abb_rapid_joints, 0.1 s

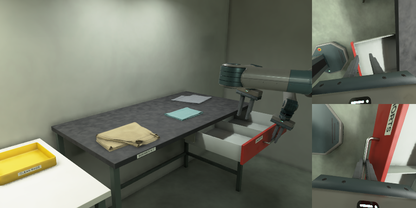R joints 75 30 -117 134 -138 82 24, 419 -117 758, 26 -1 -96, 96 1 26, 12. L joints 98 44 -97 131 83 -84 -6, 503 176 981, 17 -1 -98, 98 -6 17, 41. Torso joints 708. Base. Camera -118 1470 1432, 69 -67 -27, -70 -72 -2
T_ROB_R: MoveAbsJ [75.0,29.6,-116.7,133.7,-138.4,82.4,23.8], vmax, fine, tool0;
T_ROB_R: g_MoveTo 11.8;
T_ROB_L: MoveAbsJ [97.5,43.7,-96.6,130.6,83.0,-84.2,-6.0], vmax, fine, tool0;
T_ROB_L: g_MoveTo 41.0;
Set_torso [707.7];
Set_base [0.0,0.0,0.0];

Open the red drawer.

T_ROB_R: MoveAbsJ [74.8,29.6,-116.6,133.9,-138.1,82.4,24.1], vmax, fine, tool0;
T_ROB_R: g_MoveTo 0.0;
